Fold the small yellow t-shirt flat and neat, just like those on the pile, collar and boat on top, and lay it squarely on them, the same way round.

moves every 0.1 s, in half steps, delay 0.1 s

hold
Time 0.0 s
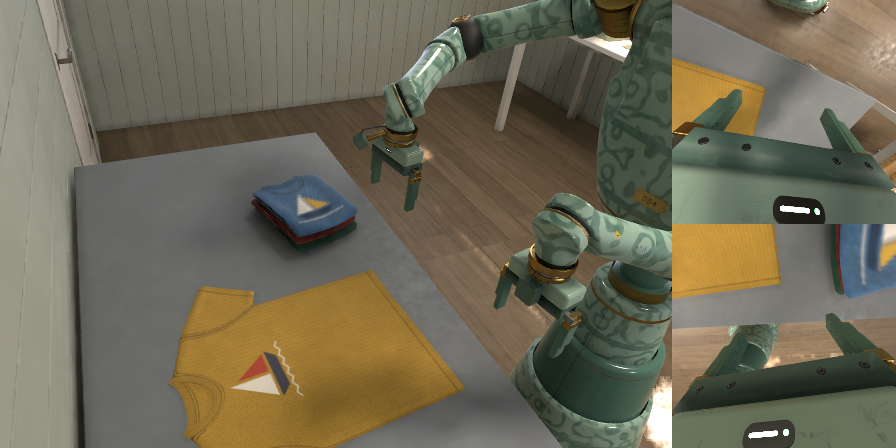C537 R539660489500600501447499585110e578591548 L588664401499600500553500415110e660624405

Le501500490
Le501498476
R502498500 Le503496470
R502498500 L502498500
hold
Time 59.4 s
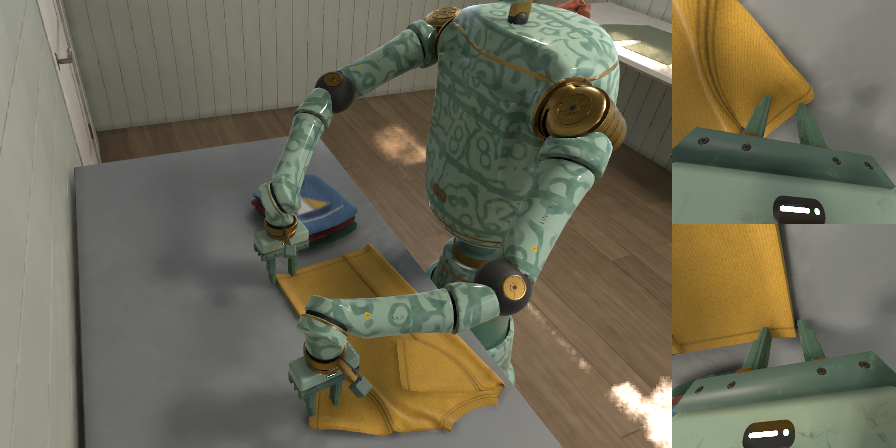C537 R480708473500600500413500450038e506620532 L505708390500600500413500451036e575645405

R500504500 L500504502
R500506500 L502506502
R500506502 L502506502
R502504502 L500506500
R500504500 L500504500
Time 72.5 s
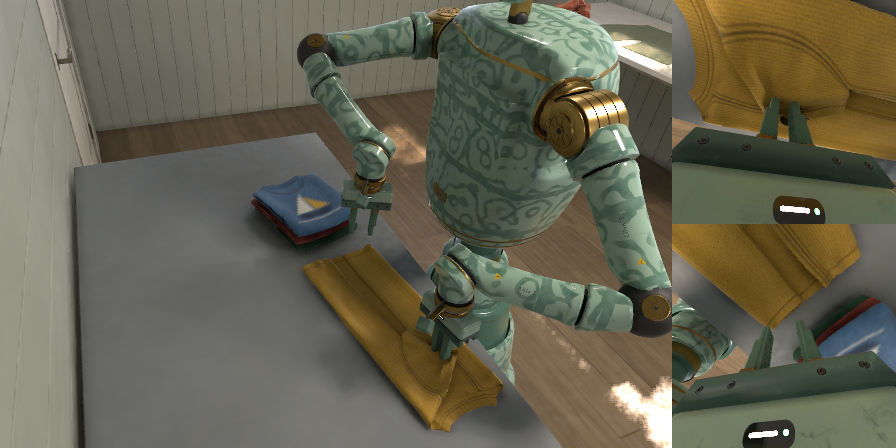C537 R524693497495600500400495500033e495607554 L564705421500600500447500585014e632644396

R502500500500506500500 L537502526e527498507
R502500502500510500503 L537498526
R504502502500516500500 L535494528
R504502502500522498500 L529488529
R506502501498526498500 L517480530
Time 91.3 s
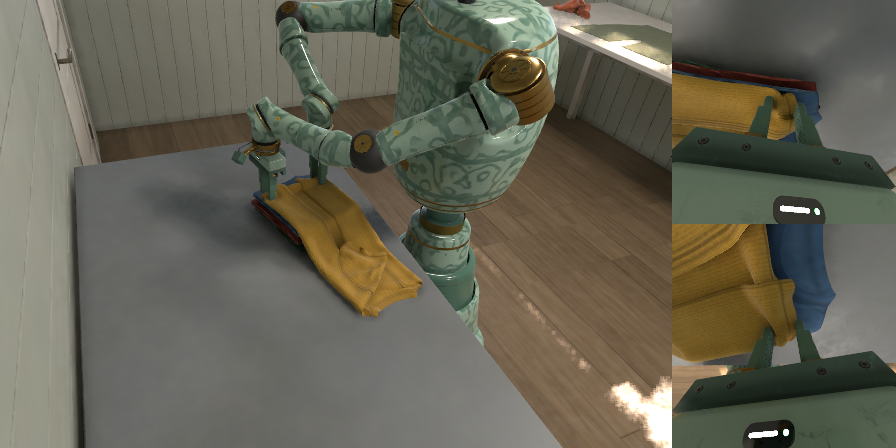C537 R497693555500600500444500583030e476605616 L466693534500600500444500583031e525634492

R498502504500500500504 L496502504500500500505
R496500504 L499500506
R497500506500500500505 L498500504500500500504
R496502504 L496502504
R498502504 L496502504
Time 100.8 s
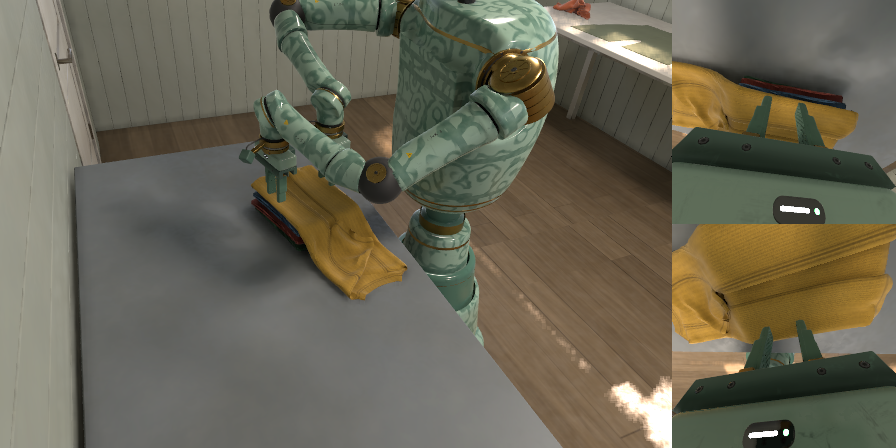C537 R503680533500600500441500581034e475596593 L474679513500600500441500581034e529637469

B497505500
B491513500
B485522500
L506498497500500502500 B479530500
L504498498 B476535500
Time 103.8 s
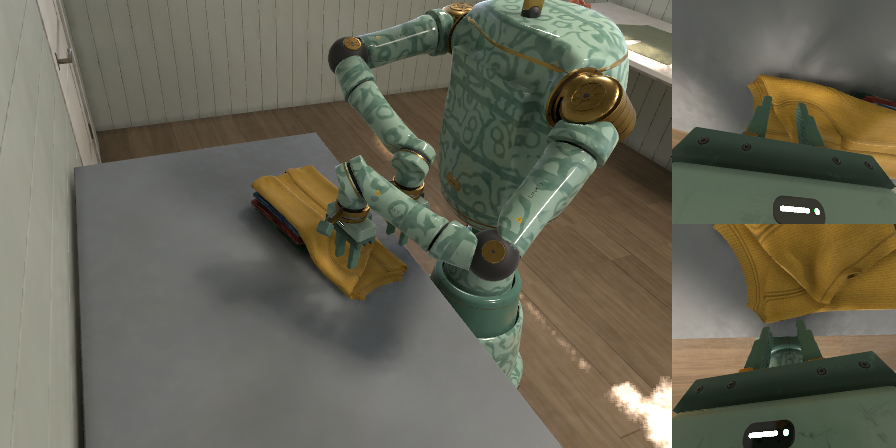C537 R546693489496600506441493580034e514606541 L516692468496600506441493580034e580649427

R519530470500500502500 L519532470
R514524478 L515524476
R508516485500500502500 L510516485500500502500
R503508494 L505508493
R504502498500500500500
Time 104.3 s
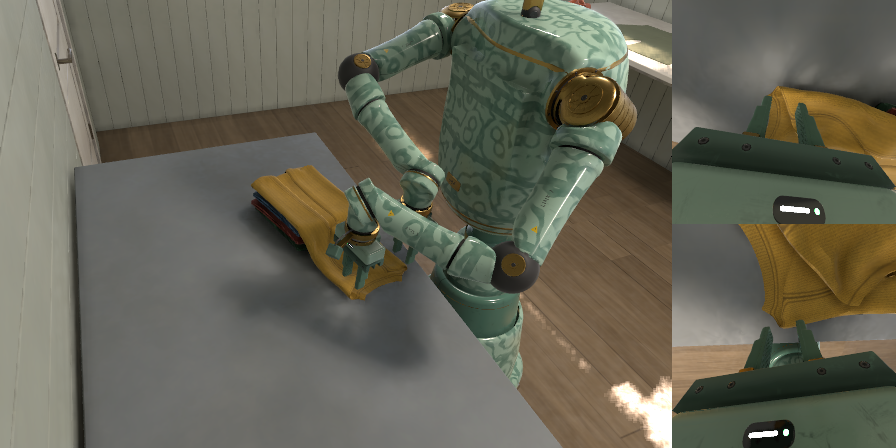C537 R549699484495600507441491580034e519611536 L520698462495600507441491580034e586651424

hold
hold
R500510502 L502510500
R502520504 L502522498
R504526504 L502526496502500498500
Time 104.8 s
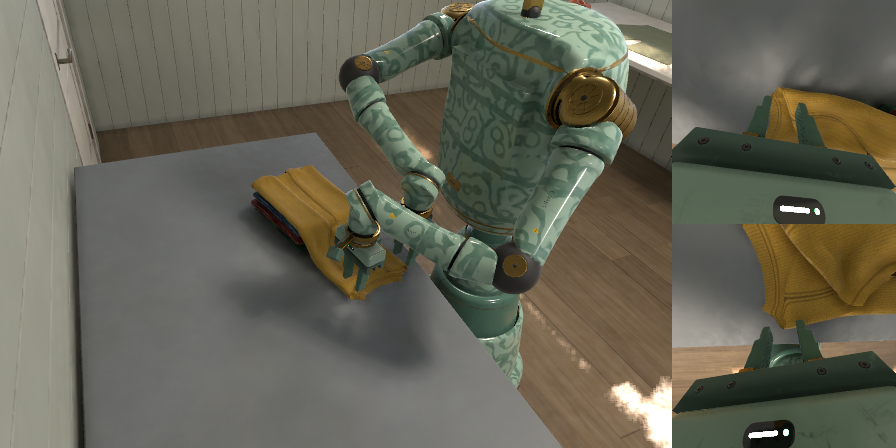C537 R549700484495600507441491580034e519612535 L520700462495600507441491580034e586651424

R504526504500498500500 L502526496
R504526504 L502526498
R504524504 L502524498
R504516504 L500514500
R502504502
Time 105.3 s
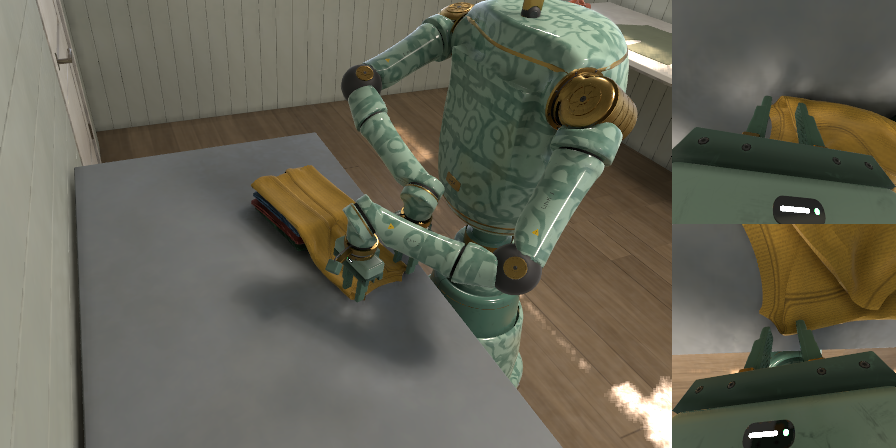C537 R550707485495600507440491580034e521617535 L520707461496600507441492580034e588653426

L502500500
hold
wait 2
R500500500 L500500502
R500504500 L500504502
R502506500 L500506500
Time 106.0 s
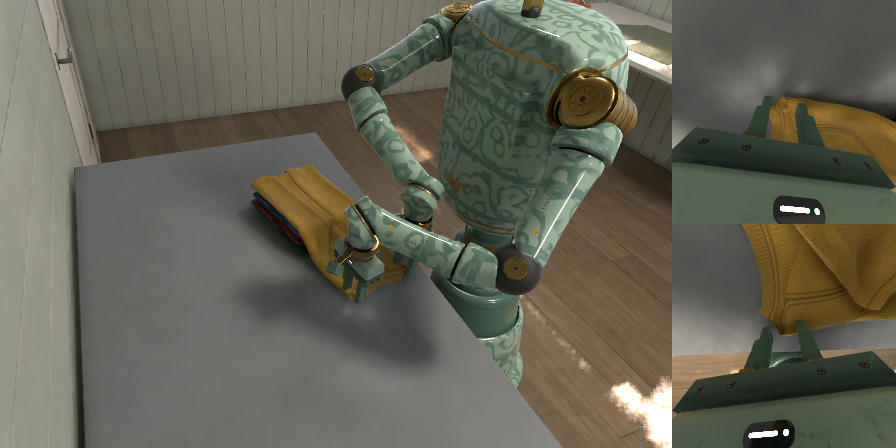C537 R550707485495600507441491580034e521617535 L520707461496600507441491580034e588654426

R502506502 L500506500
R500504502 L500506500
R500504502 L500506502
R500506500 L500506502
R500506500 L502506500
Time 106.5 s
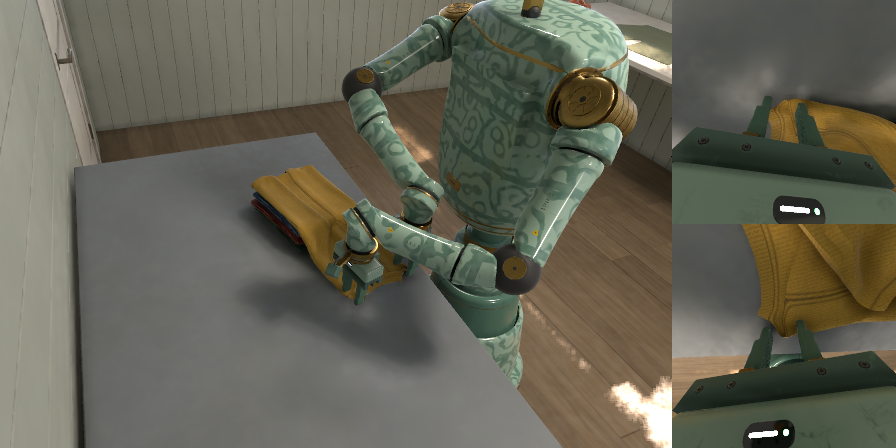C537 R550709485495600507441491580034e521619535 L520709461495600507441491580034e588654427

R500504500 L502506500
R500504500
R500506500
R500506502
R498504502500500500496 L500506500500500500496
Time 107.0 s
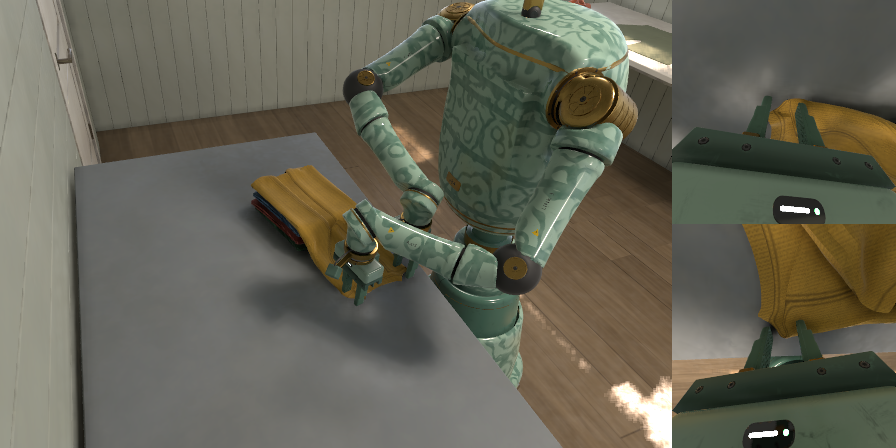C537 R550710485495600507441491580034e522619535 L520709461495600508441491580034e588654427

hold
R498504502500500500494 L500506500498500498496
hold
L502506500
hold
hold
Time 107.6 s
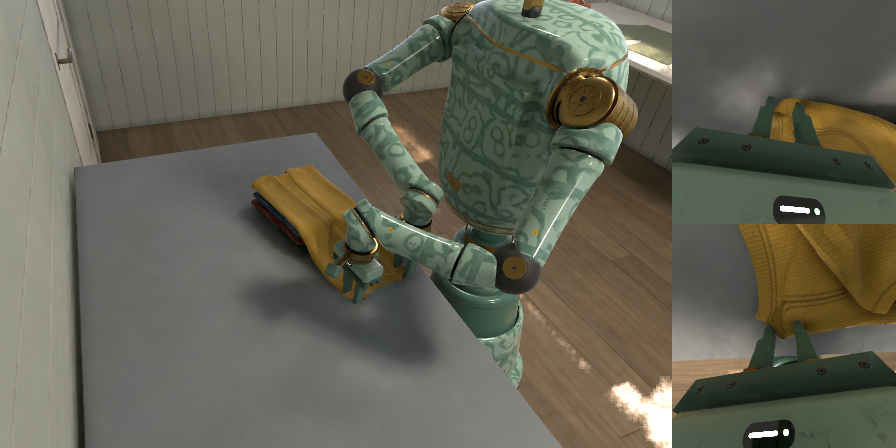C537 R550710485494600507441491580026e522619535 L520709462495600507441491580026e588654427

hold
L502504500
hold
L502506500
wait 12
R500506500
L502508500
R500504500500500498497
R500504500500500498490 L502506500
R500504500498500498490
R500506500498500500509
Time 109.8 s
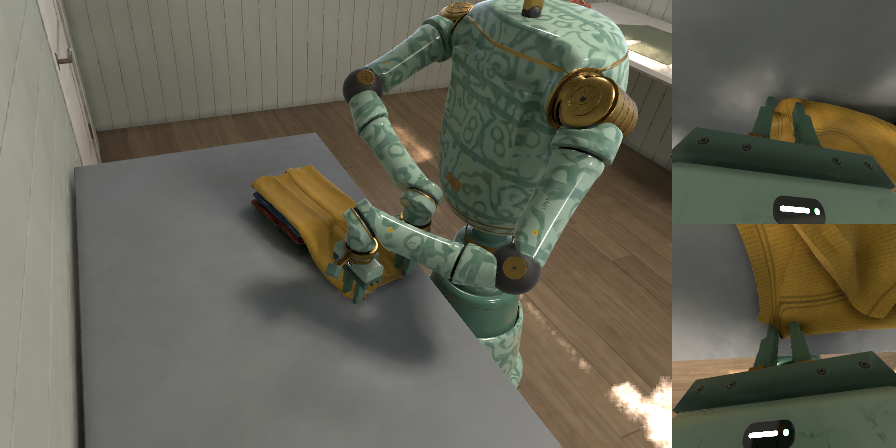C537 R550710485495600508441491580017e522619535 L520709462495600507441491580026e588654427

hold
R500504502
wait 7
R500506502
hold
hold
R500504502
hold
hold
hold
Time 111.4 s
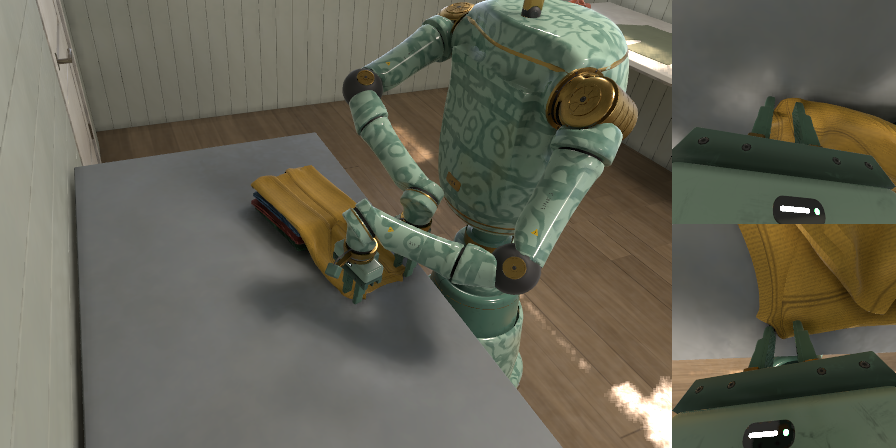C537 R550710485494600507441491580026e522619535 L520709462495600507441491580026e588654427

R500506502 L502504500
L502506500
hold
R500504502
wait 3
R500506502500500498494 L502506500500500500494
R498506502
hold
R500504500 L502506498
R500504502500500500497 L502506500500500498497
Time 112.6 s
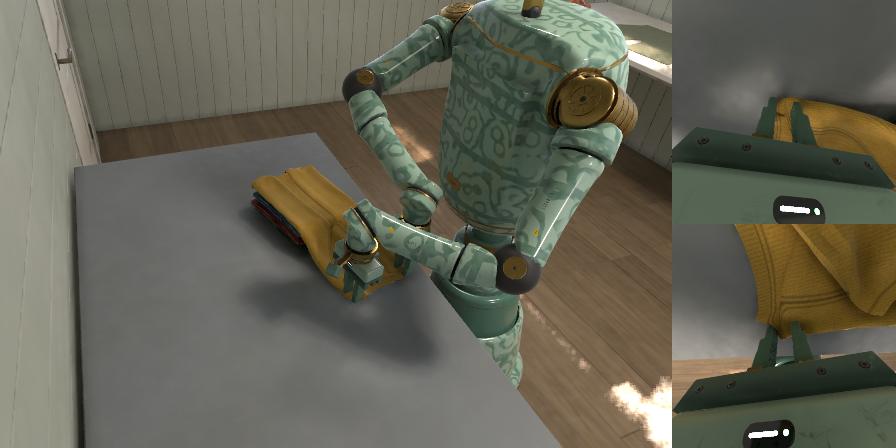C537 R550710485495600507440491580021e521619536 L520709462494600508441490580021e588654427

L500506500498500498506
L502506498498500498490
L502506498
R500506500500500498495 L502508500500500498506
R498506502 L502506500
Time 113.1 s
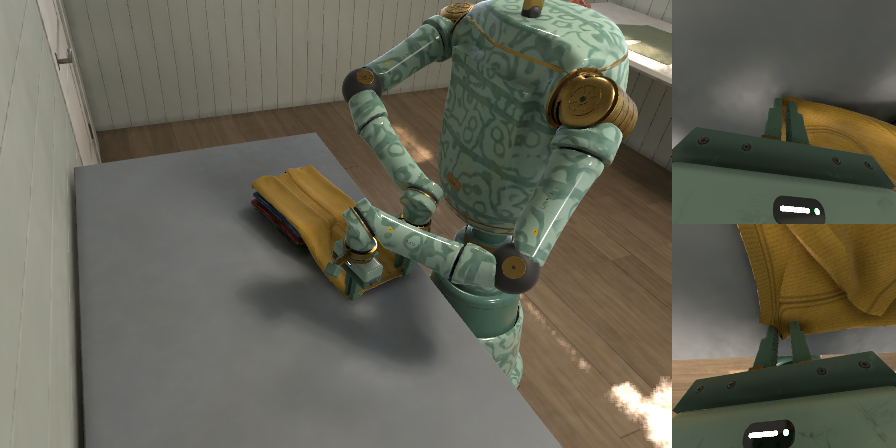C537 R550710485494600507440491580014e521619536 L519709462495600508441491580007e588654427

hold
R500504500
R500504502500502500496 L500506500500500500496
hold
R498506502 L502506500
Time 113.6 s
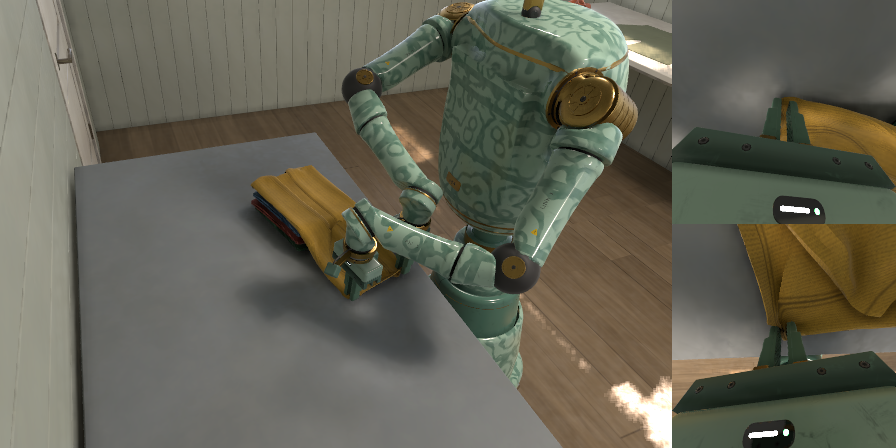C537 R550710486495600507441491580011e521619536 L519709462495600508441491580009e588654427

hold
R498504502500500500495 L500506500498500498495
R498504502500500500495 L500506500500500498495
L502506500500500500500
R498506502
hold
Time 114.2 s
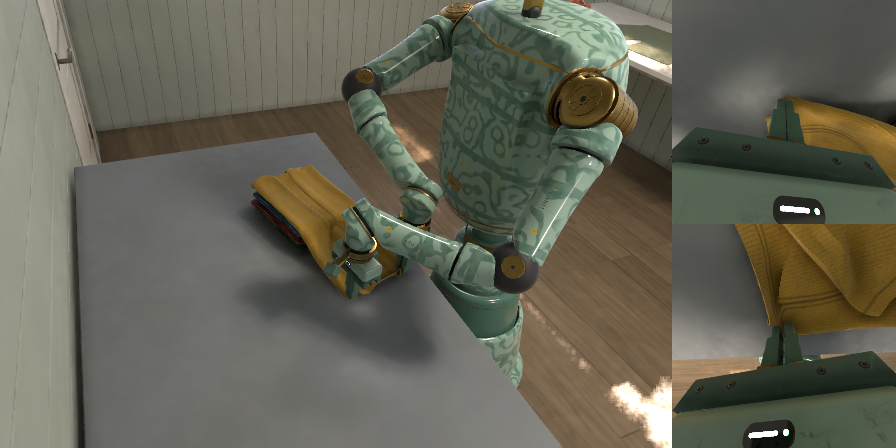C537 R550710486494600506441492580005e521619536 L519709462495600508441491580000e588654427

R498504502502500500490
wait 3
R498506500
L500508500
hold
L502506500
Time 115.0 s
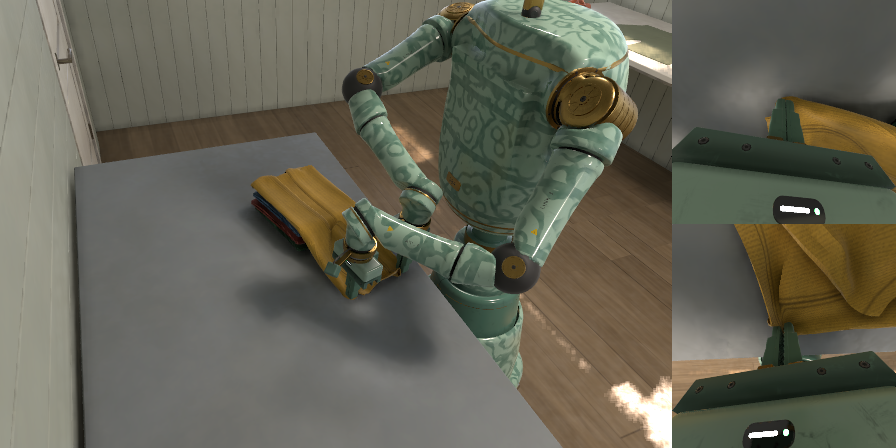C537 R550710486494600507441491580003e521619536 L519709462495600508441491580000e588654427

hold
R500504502
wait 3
R498506500
hold
hold
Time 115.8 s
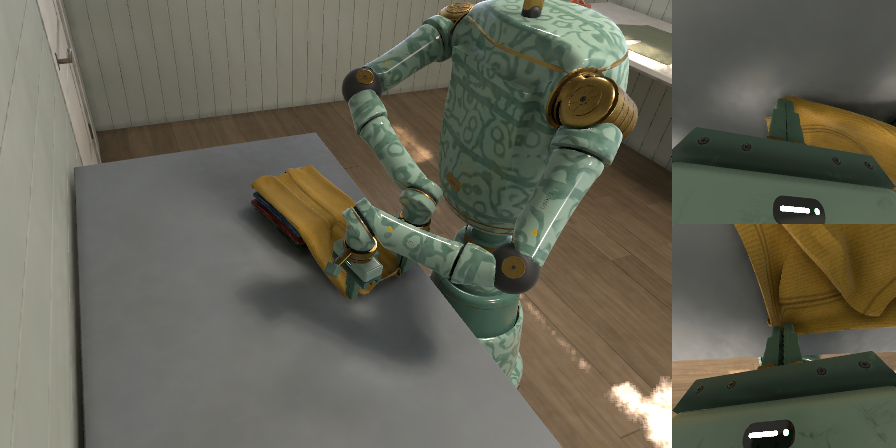C537 R550710486494600507441491580003e521619536 L519709462495600508441491580000e588654427

hold
R500504502
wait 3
R498506500
hold
hold
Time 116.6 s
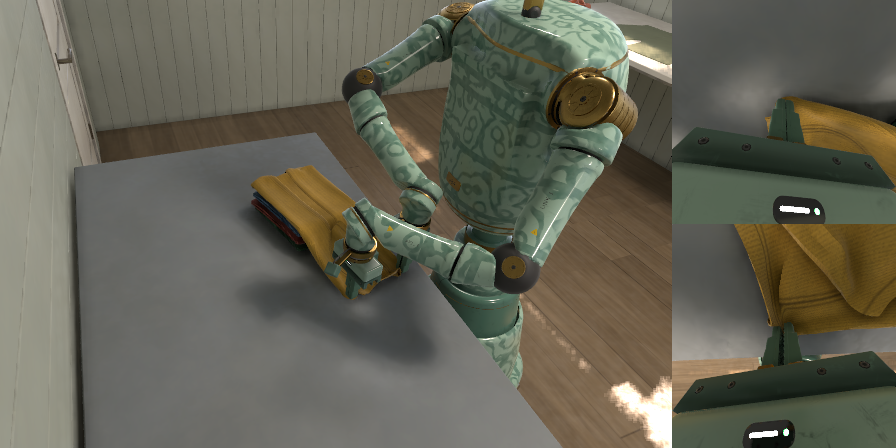C537 R550710486494600507441491580003e521619536 L519709462495600508441491580000e588654427

hold
R500504500
L500508500
hold
L502506500
hold
hold
R498506502
hold
R500504500
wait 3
R498506502
hold
hold
R498504500
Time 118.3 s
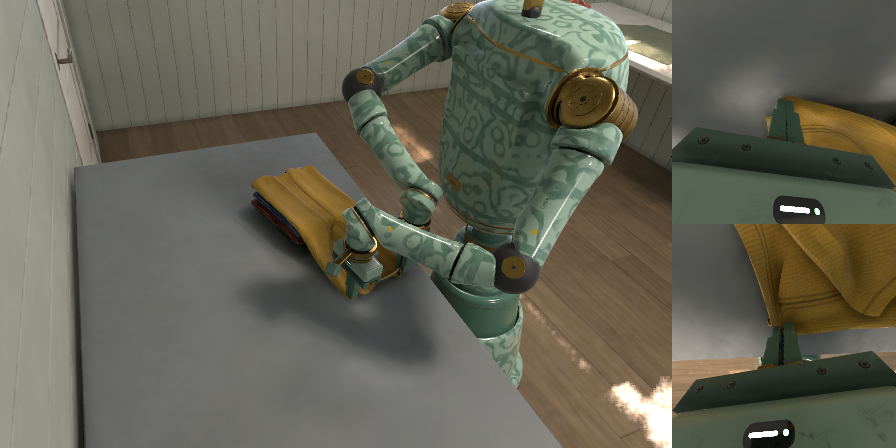C537 R550710486494600507441491580003e521619536 L519709462495600508441491580000e588654427

hold
hold
R500506502
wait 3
R500504500
hold
hold
L500492500
L500476500498500498538
L500462502496500496500
L500460504494498497500
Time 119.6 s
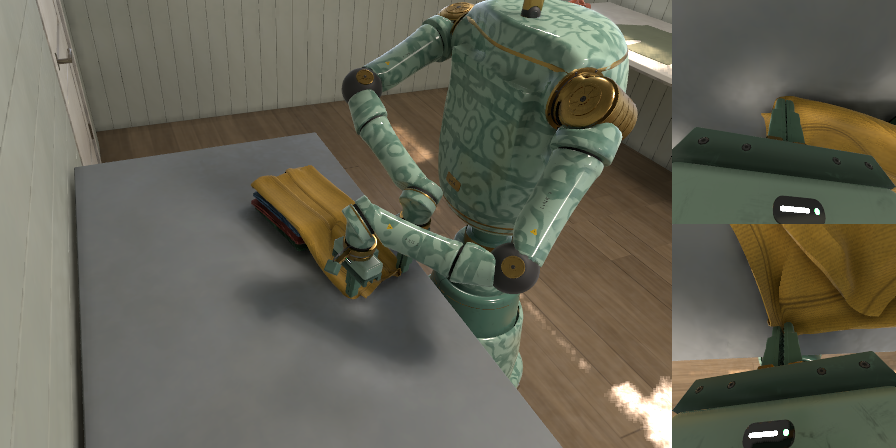C537 R550710486494600507441491580003e521619536 L519706462496600507441492580029e586653426

L498474502496498496500
L498492500498500498500
L500500500
hold
hold
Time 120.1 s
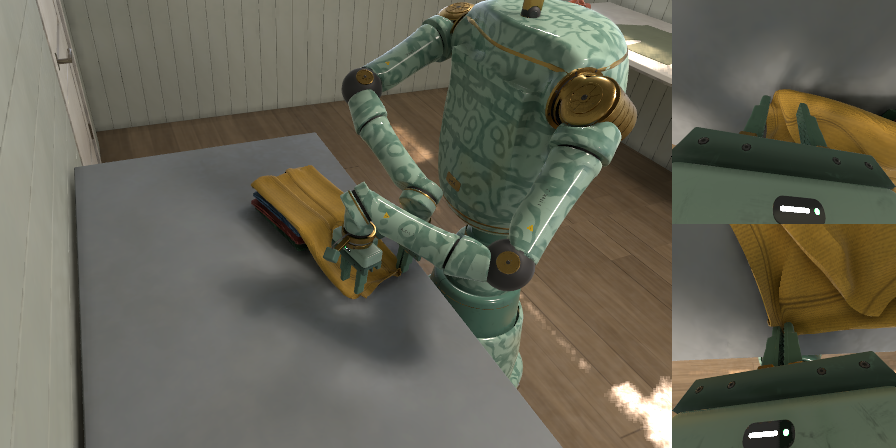C537 R550710486494600507441491580003e521619536 L519701463497600504441495580038e584651426

hold
L498510504498500498500
L495522509496500496500
L493526513496500496500
L493524511496500496500
L497514506
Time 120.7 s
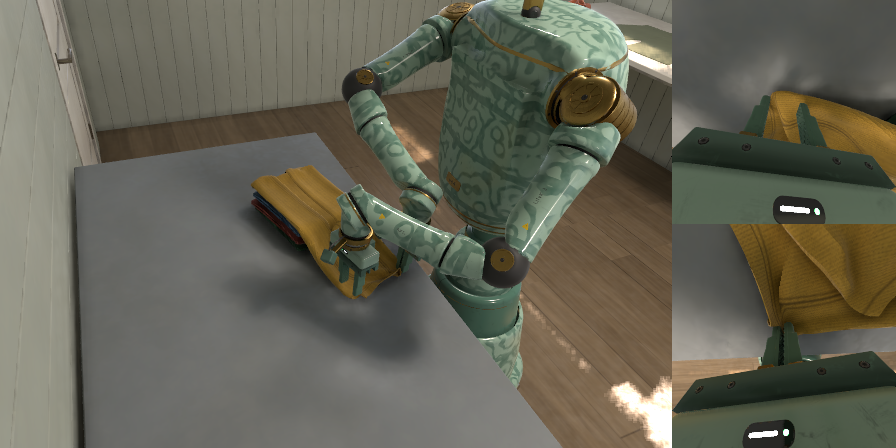C537 R550710486494600507441491580003e521619536 L518705464499600501440498580038e582652429

hold
L500500500
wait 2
L500502500
L500506500
L500508500
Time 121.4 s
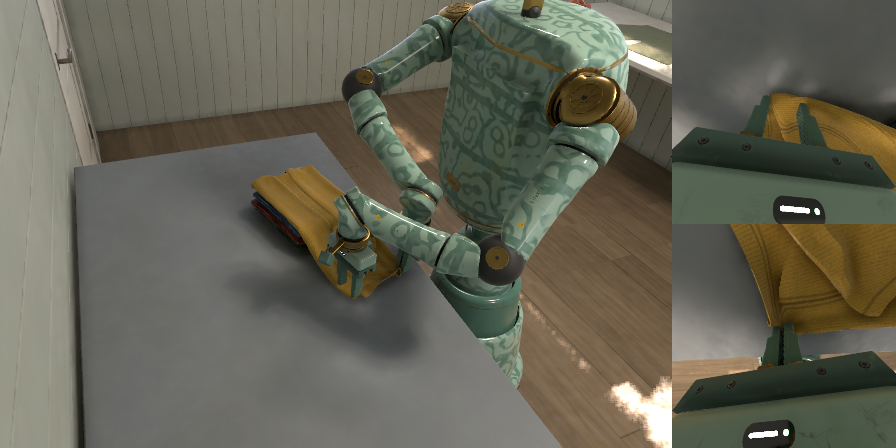C537 R550710486494600507441491580003e521619536 L518707465500600500441500580038e582653430

L500506500
L500506500
L502506502
L502506502
L500506500
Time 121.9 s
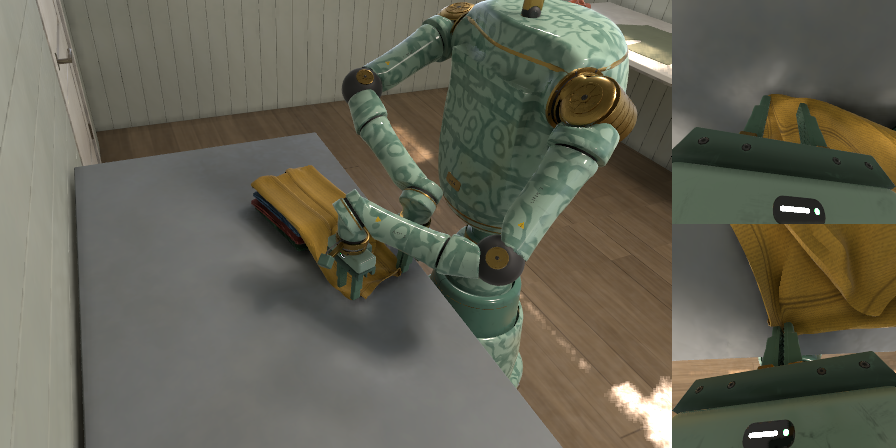C537 R550710486494600507441491580003e521619536 L518709465500600500440500580038e582653431

hold
L502506500500500498495
L500506502
L498506502498500500496
hold
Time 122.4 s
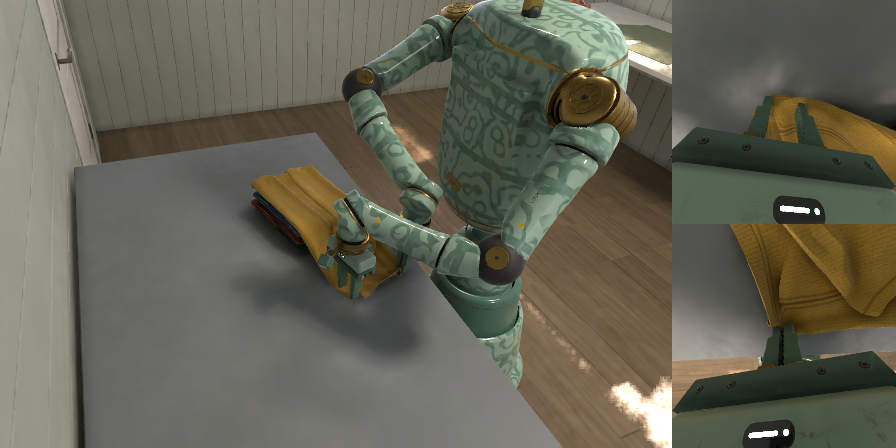C537 R550710486494600507441491580003e521619536 L517709465500600501440499580033e582653431

L500506502500500498496
L498506504500500498500
L498506504498500498495
L498506504
L498506502500500500496
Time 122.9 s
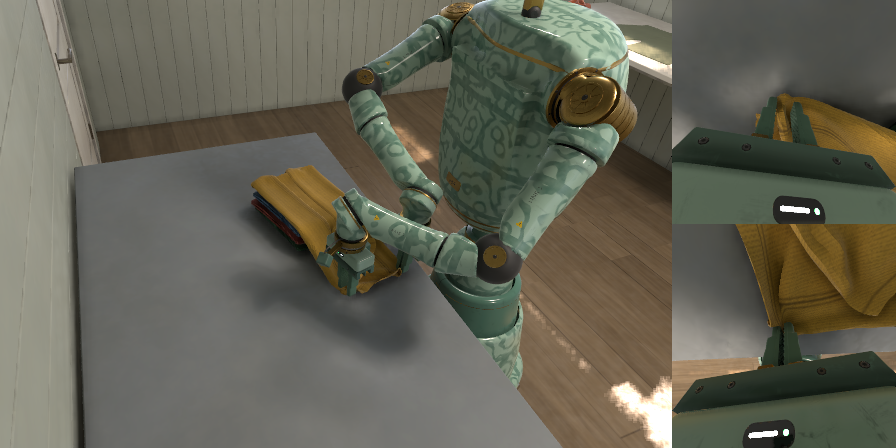C537 R550710486494600507441491580003e521619536 L517709466500600500441500580021e581653432

L498506504
L498506502500500500495
L498506504
L498506504500500498495
L498504504
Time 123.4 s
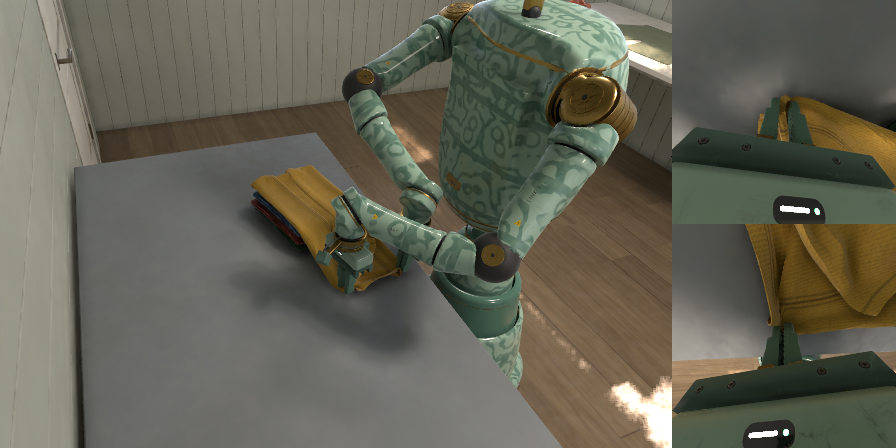C537 R550710486494600507441491580003e521619536 L516709467500600500441500580010e580653433

L498506504500500500495
L496506504500500500495
L496504504
hold
L500506502
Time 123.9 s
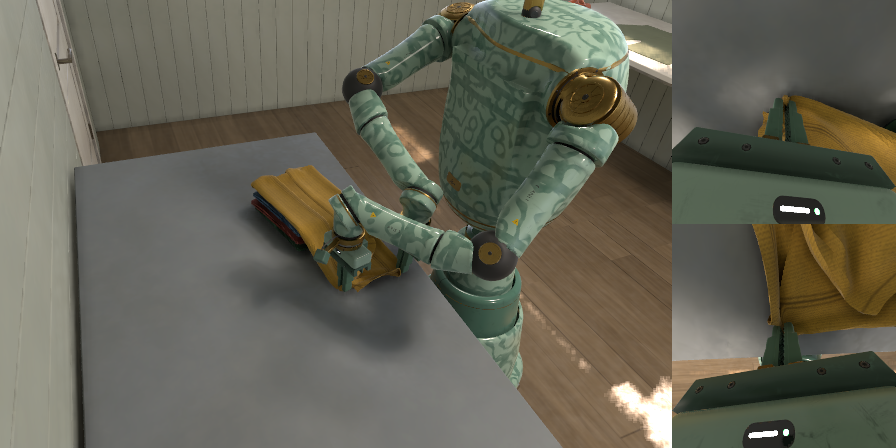C537 R550710486494600507441491580003e521619536 L515709468500600500441500581006e579653434

hold
hold
R500494500 L502496500
R502486498e495504509 L504486498
R505484493e497508508 L505482491
R509484489e504508500 L509484487500500500490
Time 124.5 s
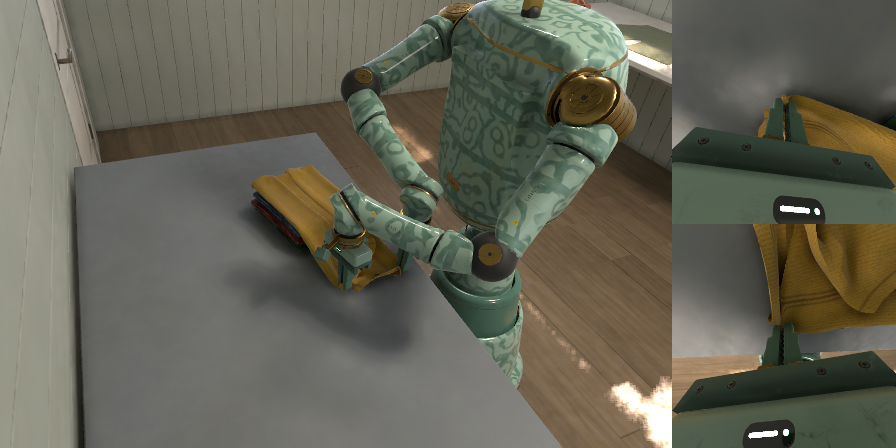C537 R550708485495600507441491580003e521619537 L516706468500600500441500580005e579652432

R512486485 L510486485
R514488482 L514490480
R514490482 L514492480
R516490480 L516494480
R516492480 L516494480
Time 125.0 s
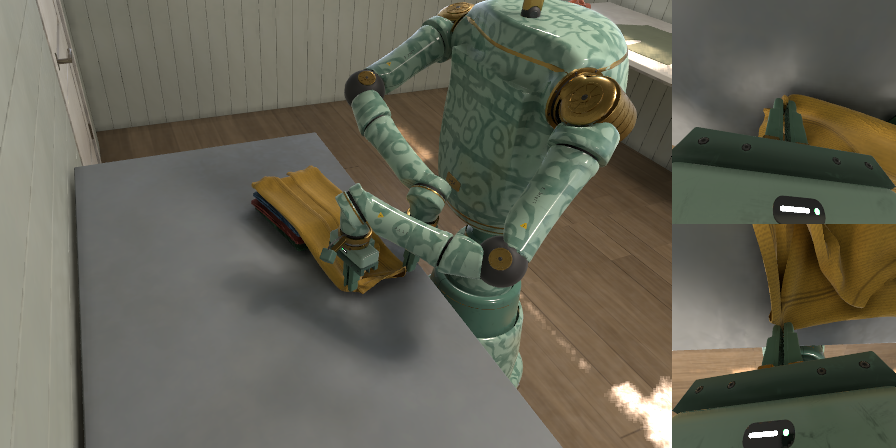C537 R553705481495600508441491580003e523619534 L519704463500600500441500580005e582652428

R516494480e513512490 L516494480
R514496482e512518497 L512496485
R512496485e512516497 L511498487
R509498489 L507498491
R505500493 L505498493
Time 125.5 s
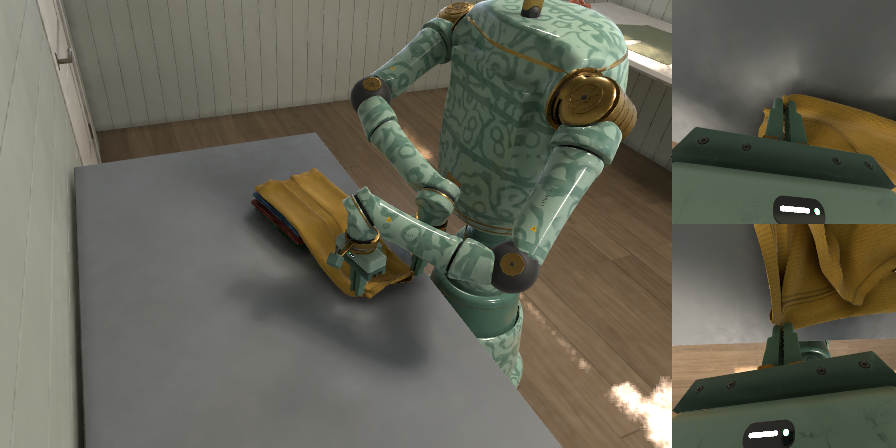C537 R557703476495600508441491580003e527622531 L522703459500600500441500581005e586651424

L504500496
hold
hold
hold
hold
R500492500496500498500 L500494500498500498500
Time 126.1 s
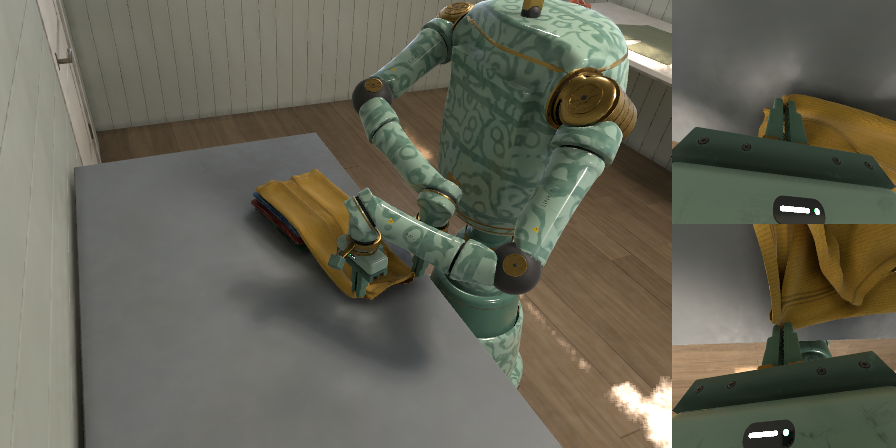C537 R557703475495600507441491580003e527622530 L523703458500600500441500580005e586651423

R500484502494500497500 L500488500
R500474502493500495500 L502480500496500496500
R500466500491500491500 L502474498491500495500
R498460502487500489500 L500470498491502493500
R496456504485500490500 L500466500491502493500
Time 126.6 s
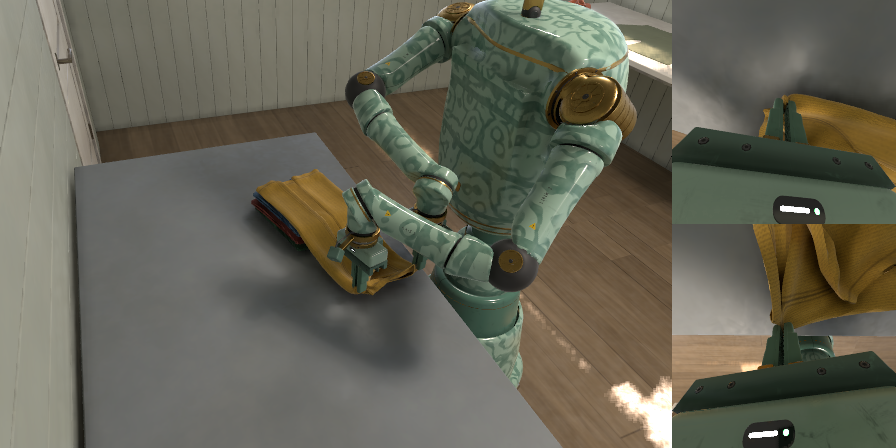C537 R556696476501600499441501580003e521619536 L523698458504600495441506580005e583648423

R495454509487500489500 L498464502489500493500
R493454511487500489500 L496464502489500491500
R488458515487500489500 L494464503489500491500
R484460518489500489500 L492464505489500491500
R482462520489500491500 L493466507487500491500
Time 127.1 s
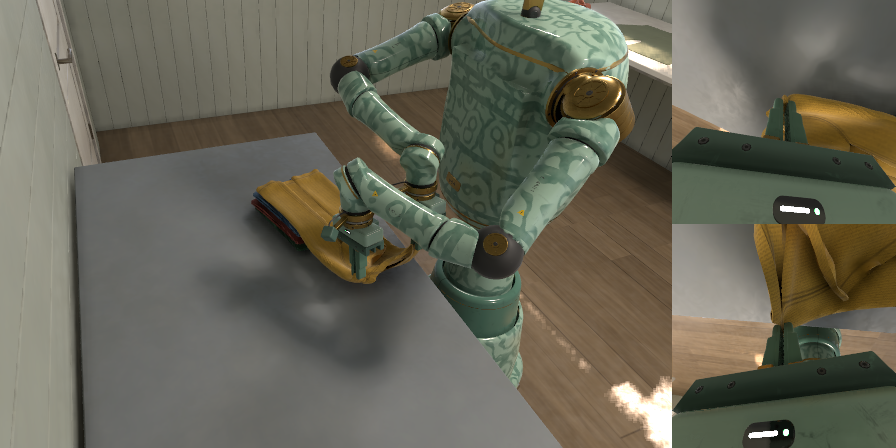C537 R554685478509599487441515580003e514616545 L522689458509599486442517580005e576641422

R480466522487500491500 L491468509487500489500
R477472527487500489500 L487470513489500489500
R475476529487500489500 L483474514489500491500e454452519
R475480529487500489500 L484478516487500491500e452446521
R473484529485500490500 L484478516487500491500e453446529
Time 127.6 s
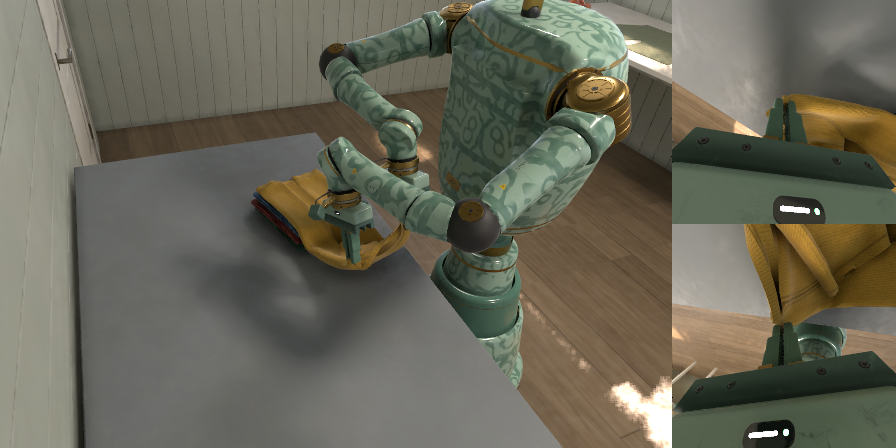C537 R548677485517595476444530577003e508614561 L518682461518595475444531577005e564630426

R475488529487500489500 L484482516489500491500
R479490525489500491500 L486486516491500493500
R484494518491502493500 L489490511491502495500
R487496511 L493492507494502497500e482480518
R495498507498500498500 L496496504
